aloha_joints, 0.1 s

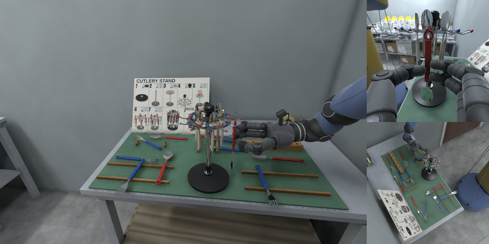R joints 60 64 -105 78 -19 77 119, 607 -389 176, -15 98 -11, 99 15 -3, 7, tips 0 -16 158, 15 14 160, -15 14 160. Torso joints 895. Base. Camera 76 -320 504, 88 16 -44, 15 -99 -5
[1.046, 1.118, -1.838, 1.369, -0.332, 1.352, 2.068, 0.04, 0.000, -0.016, 0.158, 0.015, 0.014, 0.160, -0.015, 0.014, 0.160, 0.895, 0.000, 0.000, 0.000]

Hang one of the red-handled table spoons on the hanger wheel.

[1.047, 1.118, -1.839, 1.369, -0.332, 1.352, 2.068, 0.08, 0.000, -0.019, 0.158, 0.015, 0.017, 0.160, -0.015, 0.017, 0.161, 0.895, 0.000, 0.000, 0.000]
